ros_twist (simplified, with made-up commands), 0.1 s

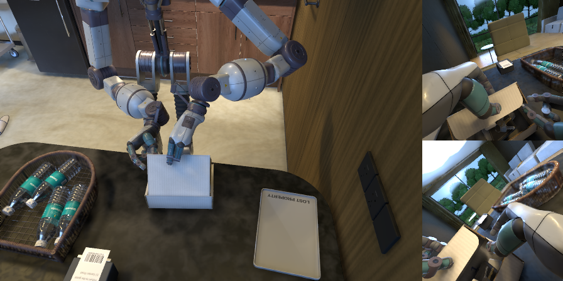R 573 60 111, 84 49 -22, 50 -86 0, 9, tips 21 38 153, 24 78 155, 9 55 87. L 605 163 184, 15 -30 -94, -98 9 -19, 15, tips 25 -30 153, 24 -78 154, 9 -54 86. Base. Camera 1260 336 910, -72 -5 -70, -7 100 0

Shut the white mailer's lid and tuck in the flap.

right_twist: {linear: {x: -0.073, y: -0.114, z: 0.058}, angular: {x: -0.37, y: 0.17, z: 0.31}}
right_gripper: {position: 0.010}
right_thumb: {thumb_x: 0.000, thumb_y: 0.000, thumb_z: 0.000}
right_index: {index_x: 0.000, index_y: 0.000, index_z: 0.000}
right_middle: {middle_x: 0.000, middle_y: 0.000, middle_z: 0.000}
left_twist: {linear: {x: -0.064, y: -0.006, z: -0.055}, angular: {x: -0.04, y: -0.62, z: 0.08}}
left_gripper: {position: 0.012}
left_thumb: {thumb_x: 0.000, thumb_y: 0.000, thumb_z: 0.000}
left_index: {index_x: 0.000, index_y: 0.000, index_z: 0.000}
left_middle: {middle_x: 0.000, middle_y: 0.000, middle_z: 0.000}
cmd_vel: {linear: {x: 0.000, y: 0.000}, angular: {z: 0.00}}
